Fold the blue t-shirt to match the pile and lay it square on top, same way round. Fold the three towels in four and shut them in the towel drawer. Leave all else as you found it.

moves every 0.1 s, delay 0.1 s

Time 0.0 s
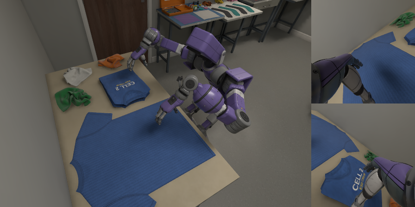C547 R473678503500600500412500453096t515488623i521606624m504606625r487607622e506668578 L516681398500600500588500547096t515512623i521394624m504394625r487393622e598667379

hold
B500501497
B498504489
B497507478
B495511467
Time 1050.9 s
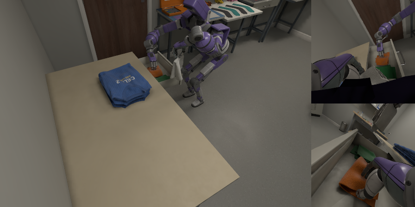C547 R500751606504599487530487405043t515518624i521576625m504575625r487576622e515706703 L543671526500600500585500447004t514459623i520440625m505440625r487445622e609668541

R500503501494500498500r500500499
R500503501495500498500i501499500
R500502500496500498500
Rr500499500
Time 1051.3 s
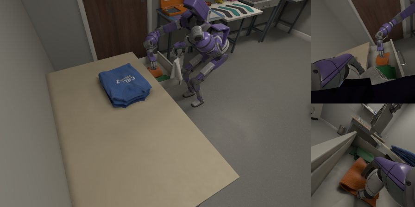C547 R500752606506598480529479407043t515518624i521576625m504576625r487576621e516709705 L543671526500600500585500447004t514459623i520440625m505440625r487445622e609668541

hold
Rr500499501
Rt501500500
hold
Rm500500501
R500502500i499500500
hold
Rr501500500
R501503499i500501500m500501500
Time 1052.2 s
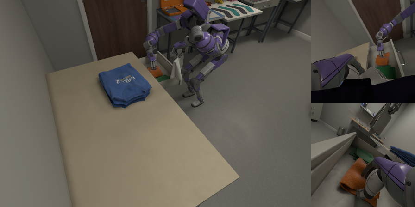C547 R500752606507597478529477407042t515518624i521575625m504575626r487576622e516710705 L543671526500600500585500447004t514459623i520440625m505440625r487445622e609668541

hold
R500502500r500501500
R500502500t500501500i500498500m500499500r499499500
R501503499t500507499i500496499m500498499r499494500
R501503498t501515497i500492499m500495499
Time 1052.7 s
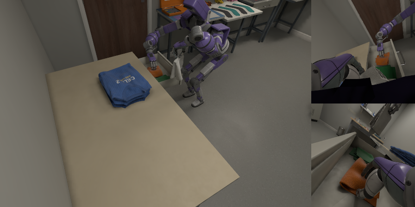C547 R500752606507597478529477407042t515519624i521575625m504576625r488576622e516710705 L543671526500600500585500447004t514459623i520440625m505440625r487445622e609668541

R501502498t501521495i500489498m500493499r500495500
Rt501517496i500490498m500494499r500496500
R501502499t501512497i500491498m500494499r500495500
R501503498i500491498m500495499r500496500
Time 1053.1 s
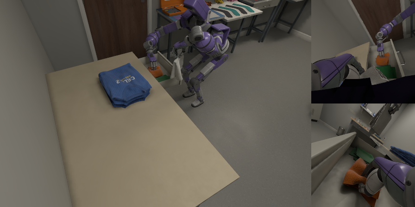C547 R501753605507597478529477407019t515535621i521568624m504570624r487570622e516710705 L543671526500600500585500447004t514459623i520440625m505440625r487445622e609668541

R501503498t502508498m500495500r500496500
R500503498t502508498i500492499m500495500r500496500
Rt502509498
R500503499t502510497i499492498m500495499r500496500
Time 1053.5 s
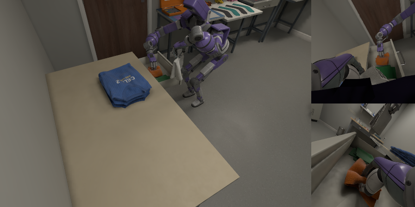C547 R501753604507597478529477407014t515536622i521564624m504566624r487565622e516710704 L543671526500600500585500447004t514459623i520440625m505440625r487445622e609668541

R501503499i499492498
R501503498t502511497i499491498m500495499r500496500
Rt502512496
R500503498t503514496i500490498m500495499
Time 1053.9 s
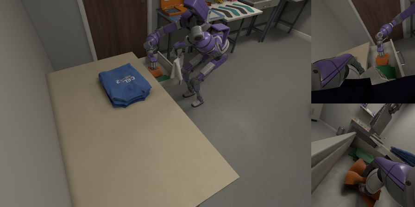C547 R501753603507597478529477407012t514536622i521563624m504564624r487562622e516710703 L543671526500600500585500447004t514459623i520440625m505440625r487445622e609668541

R501503498i500490497r500497499
R501503498t503514495m501495499
R501503498t502515495i499489497m501494499r500497500
R501503498
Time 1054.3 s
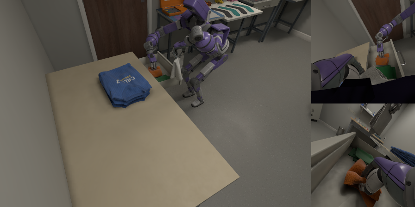C547 R501753603507597478529477407011t515536623i521562625m504562624r487560622e516710703 L543671526500600500585500447004t514459623i520440625m505440625r487445622e609668541

R501503498
R501503498t503517494i499489496m500494498r500498499
R501503498
R501503498r500498500
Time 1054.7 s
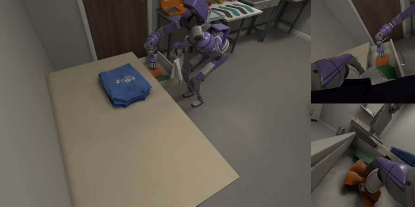C547 R502752602507597478529477407010t514536623i521562625m504561625r487559622e516710702 L543671526500600500585500447004t514459623i520440625m505440625r487445622e609668541

R501503498
R501503498
R500503498
R500503498i500489496
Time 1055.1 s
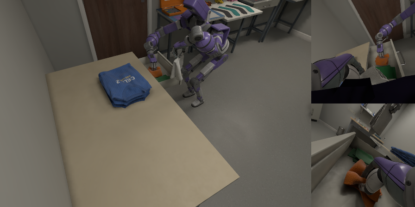C547 R502752601507597478529477407010t514536623i520562625m504561625r487558622e516710701 L543671526500600500585500447004t514459623i520440625m505440625r487445622e609668541

hold
hold
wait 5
R500500500
R500498500
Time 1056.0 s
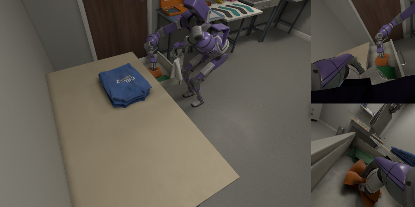C547 R502752601507597478529477407010t515536623i521562625m504561625r487558622e516710701 L543671526500600500585500447004t514459623i520440625m505440625r487445622e609668541

R500497500
R500496500
R500495500
R500494500
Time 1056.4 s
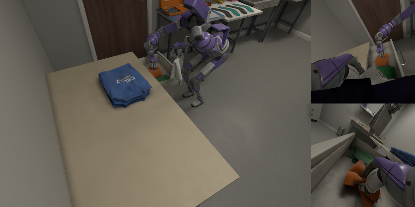C547 R502751601507597479529477407010t515536623i521562625m504561625r487558622e516710701 L543671526500600500585500447004t514459623i520440625m505440625r487445622e609668541

R500494500
R500494500i499488496
R500495500
hold
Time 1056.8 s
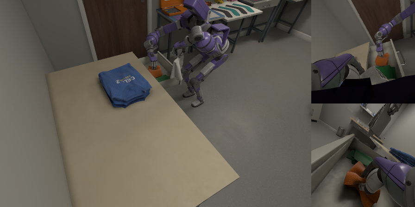C547 R502748601507597479529478407010t515536623i521562625m504561625r487557622e515709701 L543671526500600500585500447004t514459623i520440625m505440625r487445622e609668541

hold
hold
R500495498501500501500
R501490496502499501500
R503484493503498501500
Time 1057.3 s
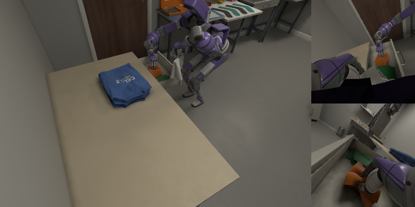C547 R502747601507598480529479407010t514536623i521562625m504561625r487557622e515708701 L543671526500600500585500447004t514459623i520440625m505440625r487445622e609668541

R503481492504498501500
R503477490504498502500
R503478490504498502500
R503479491504498502500
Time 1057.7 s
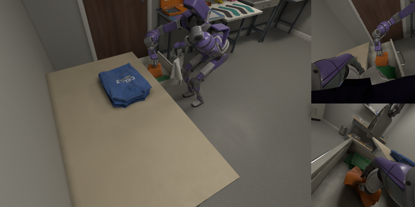C547 R503739597505599485532484407010t515536623i520562625m504560624r487557622e513703696 L543671526500600500585500447004t514459623i520440625m505440625r487445622e609668541

R503479491504497502500m500495498
R503478491504497501500
R504477490503497501500r500499500e497481484
R503479490503498501500
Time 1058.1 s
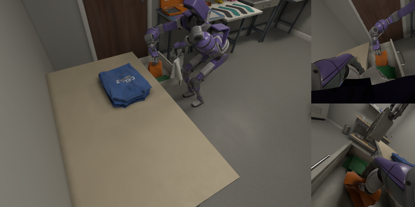C547 R504730594504599490536490407010t515536623i520561625m504560624r487557622e512697690 L543671526500600500585500447004t514459623i520440625m505440625r487445622e609668541

R503479490503498502500
R504479490503498501500
R503478491502498501500
R503478490502498501500
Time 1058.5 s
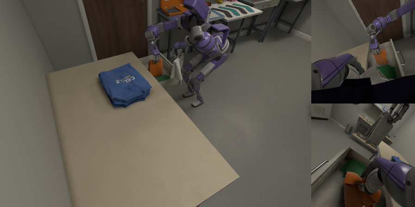C547 R505723590502600494539494408010t515536623i520561625m504560624r487557622e512690684 L543671526500600500585500447004t514459623i520440625m505440625r487445622e609668541

R503479490503497502500
R504479489
R504479490502498501500t502518493
R503483492502498501500
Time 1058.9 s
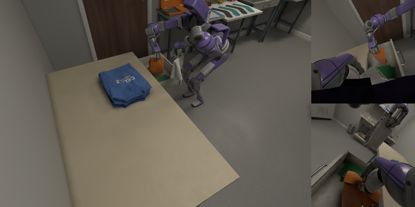C547 R507713586501600498542498409009t515536623i520561625m504560624r487557622e513684677 L543671526500600500585500447004t514459623i520440625m505440625r487445622e609668541

R502488494502498501500
R501493496
hold
hold
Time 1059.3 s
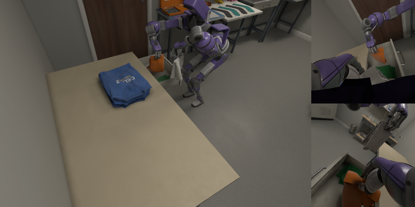C547 R508708584500600500544500410009t515536623i520561625m504560624r487557622e514680672 L543671526500600500585500447004t514459623i520440625m505440625r487445622e609668541

hold
hold
hold
hold
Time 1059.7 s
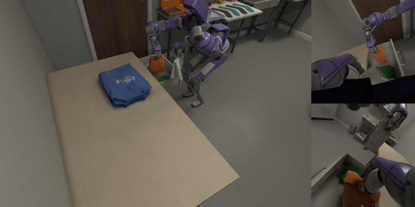C547 R507708584500600500544500410009t515536623i520561625m504560624r487557622e514680672 L543671526500600500585500447004t514459623i520440625m505440625r487445622e609668541

hold
hold
R499497503500502500500 L499500503500498500500
R497493505500505500500 L498500507500496500500
R495488508500508500500 L497500511500493500500
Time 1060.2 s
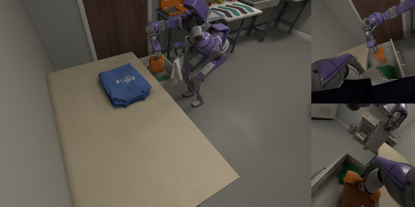C547 R507708584500600500543500410009t515536623i520561625m504560624r487557622e514680672 L543671527500600500585500448004t514459623i520440625m505440625r487445622e610669541

R493485511500510500500e495491516 L496501513500490500500
R491481514500513500500e494487520 L495501517500488500500
R490479516500515500500 L494501520500486500500
R489478518500517500500 L493501522501485500500
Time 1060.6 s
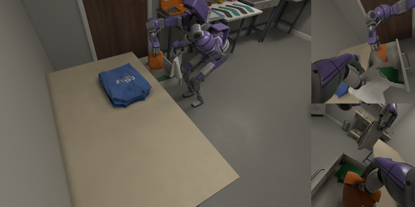C547 R505702588500600500531500405009t514536623i520561625m504560624r487557622e512677678 L541671532500600499591500459004t514459623i520440625m505440625r487445622e612671540

R489480518500516500500 L493501521501485501500
R488482517500516500500m501495498 L494501519500485501500
R488484517500516500500 L494501519500485500500
R488486517500517500500 L494502519501485500500
